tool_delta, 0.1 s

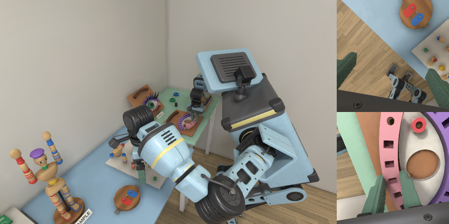R 186 701 1025, 0 100 0, -89 0 45, 23. L -94 495 429, -1 100 0, -9 0 100, 110. Base. Camera 1492, 0 53 85, 100 1 0

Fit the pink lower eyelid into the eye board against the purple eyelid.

R500501505500500500477 L500500500 B500500500
